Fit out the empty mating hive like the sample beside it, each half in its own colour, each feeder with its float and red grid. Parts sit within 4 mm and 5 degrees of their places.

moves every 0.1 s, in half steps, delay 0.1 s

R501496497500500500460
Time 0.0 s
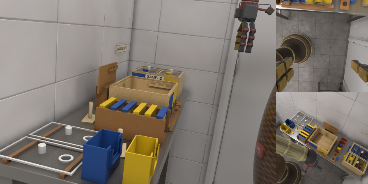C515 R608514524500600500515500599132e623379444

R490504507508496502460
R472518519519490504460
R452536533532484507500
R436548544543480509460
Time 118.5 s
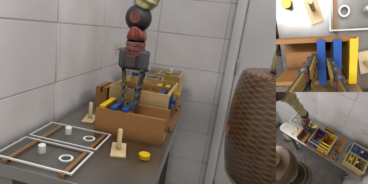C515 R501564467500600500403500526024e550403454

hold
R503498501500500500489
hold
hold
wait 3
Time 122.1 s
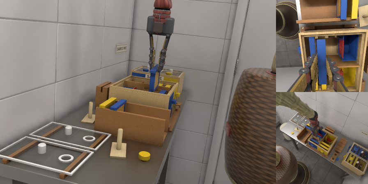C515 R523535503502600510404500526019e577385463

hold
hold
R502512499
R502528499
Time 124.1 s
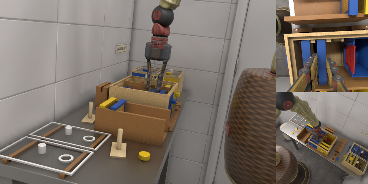C515 R523559505499600500404499526019e565399475

hold
hold
R502498499500500500510
R502498499500500500504
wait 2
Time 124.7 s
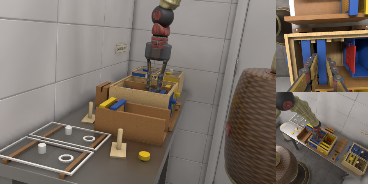C515 R523560505499600500403499526024e565399476

R502484496
R505462497
R502438499
R502424499
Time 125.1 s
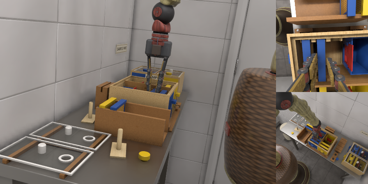C515 R523553505499600500404499526024e569395473

R492430491
R478450479
R458478463
R438500448
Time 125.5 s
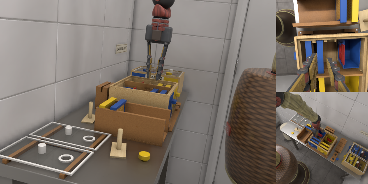C515 R518543501499600500404499526024e571389467

R427518436
R425524433
R429528432
R431530435
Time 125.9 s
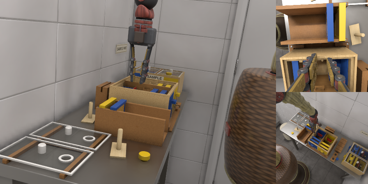C515 R502548488500600500404500526024e560395462

R430530437
R428532438
R434530443
R448526456
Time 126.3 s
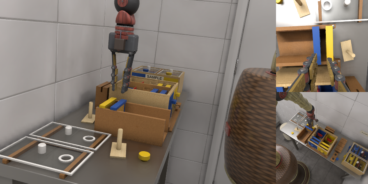C515 R488555475500600500403500526024e549402457

R466516472
R488506489
R499498498
hold
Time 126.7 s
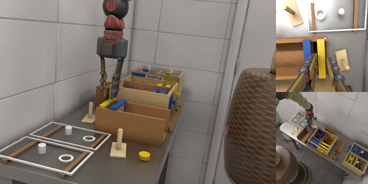C515 R483557471500600500404500526024e546405455

hold
hold
hold
R502496503
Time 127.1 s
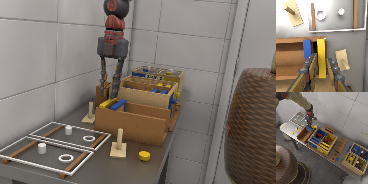C515 R483558472499600500404499526024e546405455

hold
hold
hold
hold
R502514499
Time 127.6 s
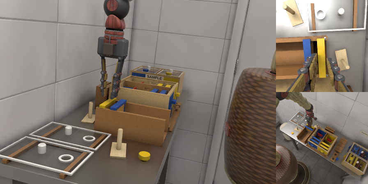C515 R483557472499600500404499526024e546405456

R503530498
R504534499
R501522502
R503510501
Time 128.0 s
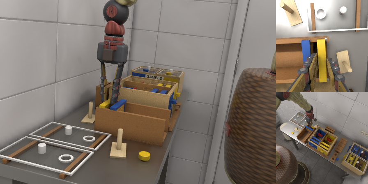C515 R483563472500600500403500526024e543409456

hold
hold
R503496501
hold
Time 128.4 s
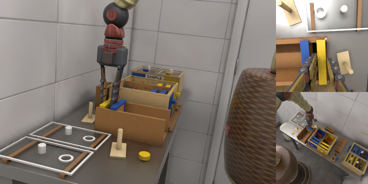C515 R483564472499600500404499526024e543409456

hold
R501498502500500500489
hold
R503496501
hold
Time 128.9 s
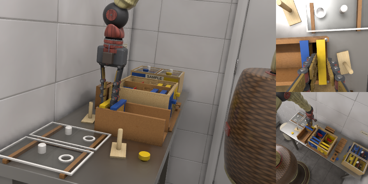C515 R483564472499600500403499526024e543410456

hold
hold
hold
hold
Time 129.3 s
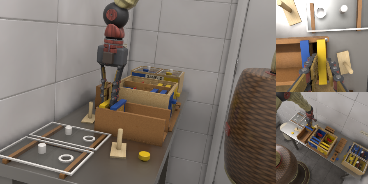C515 R483564472499600500403499526020e543409456

R503482501
R503458501
R500434500
R503424501
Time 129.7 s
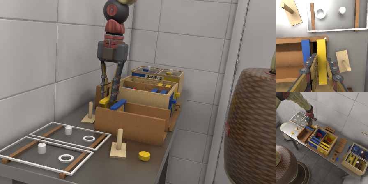C515 R483557472499600500404499526019e546405455

R503422501
R501422502
R501422502
R501418502
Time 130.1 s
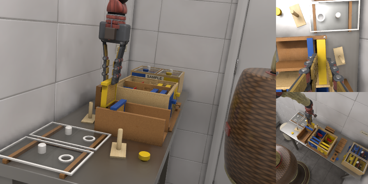C515 R483541472499600500404499526019e554396453

R512424518
R531440549497500499500
R548462576496500501500
R555476594496500501500
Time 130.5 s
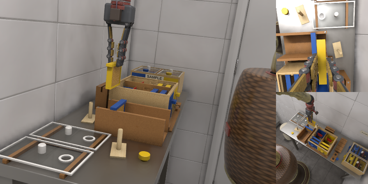C515 R488529480499600499403499526019e563389456

R558484599497500499500
R558486599497500499500
R558488596498500501500
R559486593498500501500
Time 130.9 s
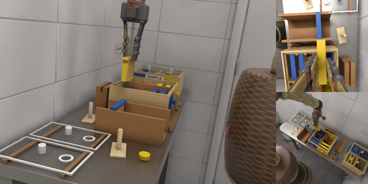C515 R500527501498600495403499526019e570387465

R559486593497500499500
R558486596497500499500
R558490596497500499500
R557490594498500501500
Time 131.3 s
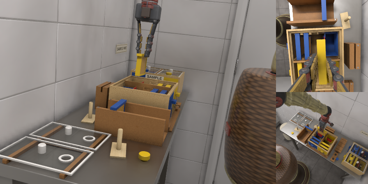C515 R512524521497600492403499526019e576388475

R554500589498500501500
R550520580497500499500
R536542556
R518556526
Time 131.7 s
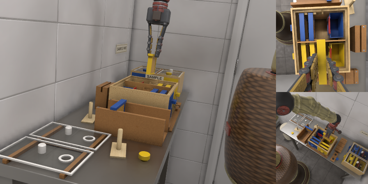C515 R522529538497599489403500526020e578392485

R505546504
R501522494
R501502494501500502500
hold
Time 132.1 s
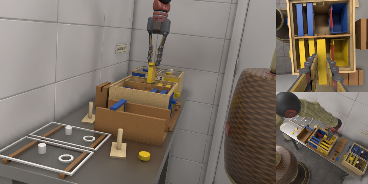C515 R523535539497599490403500526020e576395488

hold
R503514501
R500528500
R501526502
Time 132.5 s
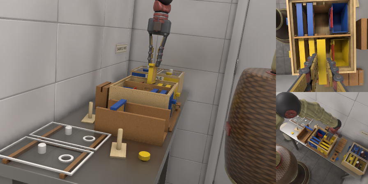C515 R523538539497599490403500526020e576396488

R501512504503500501500
R502524496508500497500
R501542487515500497500
R498554487517500496500
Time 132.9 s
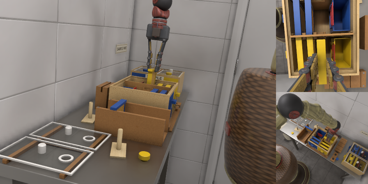C515 R523545539498600495403500526020e572399489

R498552489511500498500
R500540493506500498500
R501522494
R502512492
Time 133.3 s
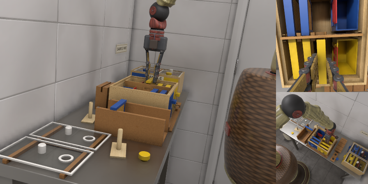C515 R522554538500600501403500526020e568403490

R503512491
R504516495
R503518501
R503512501
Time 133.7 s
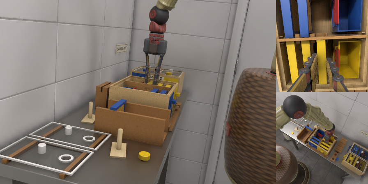C515 R522559537500600500403500526020e567406491

R502502499
hold
hold
R502498499498500501510
R502498499498500501504
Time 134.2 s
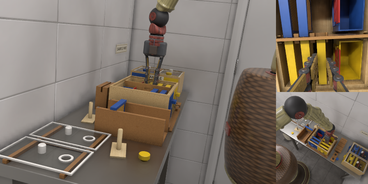C515 R522559537500600501403500526019e567406492

hold
hold
R502482496
R504454495
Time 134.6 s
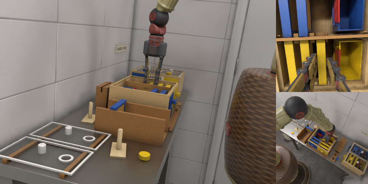C515 R522559537499600500403499526029e567406491

R503428498
R502416499
R494428480
R480454450
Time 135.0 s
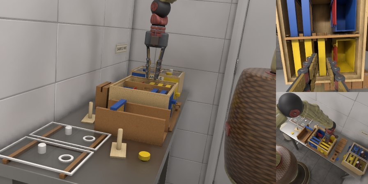C515 R522547537499600500403499526024e571399487

R467484421
R458500403
R456510394
R458514393
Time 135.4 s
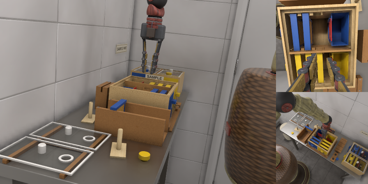C515 R516542523500600500403500526024e570395478

R459516395
R459518395
R458520396
R456522394
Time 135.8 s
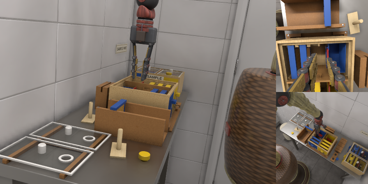C515 R506546501500600501403500526024e564395469

R456524397
R456526397
R464530408
R472534427
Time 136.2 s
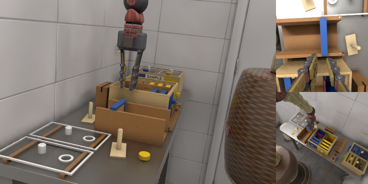C515 R496552477500600501403500526024e554399457

R484528455
R493514483
hold
R502496503
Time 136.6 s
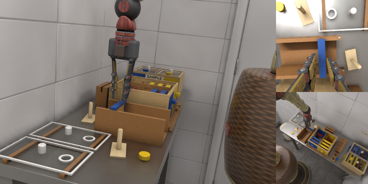C515 R492558469500600500403500526024e551402454

hold
hold
R500514500
R501530502
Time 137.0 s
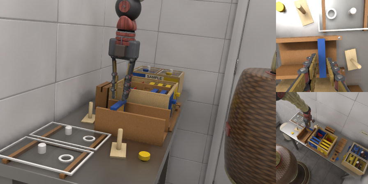C515 R492558469499600500403499526024e550403454

R503534501
R503522501
R504510499
hold
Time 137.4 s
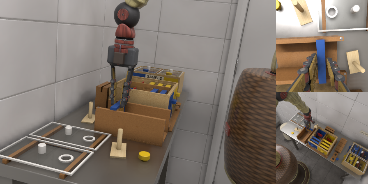C515 R492564469500600500403500526024e547406455

hold
hold
hold
R501498502500500500489
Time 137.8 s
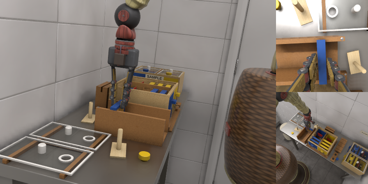C515 R492564469499600500403499526024e547406455

hold
hold
hold
hold
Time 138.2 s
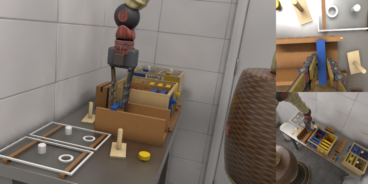C515 R492564469499600500403499526024e547406455

hold
hold
hold
R503482501
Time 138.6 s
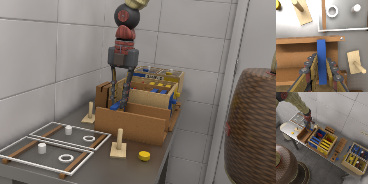C515 R492564469499600500403499526020e547406455

R503458501
R503436501
R504426499
R500422500
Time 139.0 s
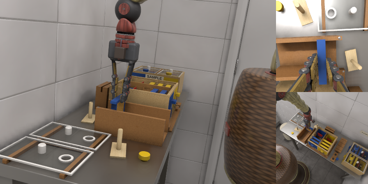C515 R492556469499600500403499526019e553399454

R500424500
R501424502
R502420503
R514424520502500499500
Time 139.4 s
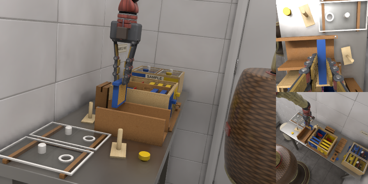C515 R492542469499600500403499526019e559393452

R534438549503500498500
R548454576506500498500
R553466592508500497500
R556476595508500497500
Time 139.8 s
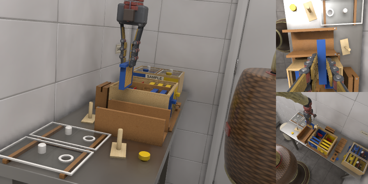C515 R499528480500600503403499526019e571385454

R557480594508500497500
R556492588509500499500
R550514580511500498500
R537538557
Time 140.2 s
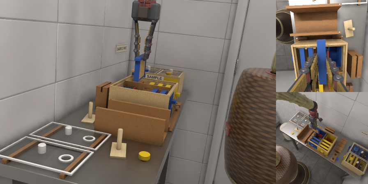C515 R510526499501600508403499526019e576384460

R518554529
R506548508
hold
R505502497
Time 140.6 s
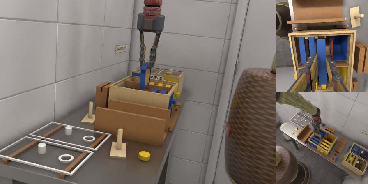C515 R513535505502600510403499526019e572388464

hold
hold
hold
hold
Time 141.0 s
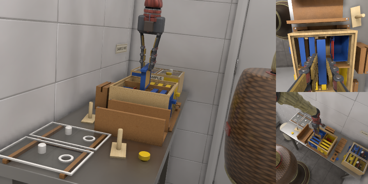C515 R514535505502599510403499526019e573388464

R499498498
R501496497
Re483498504
hold
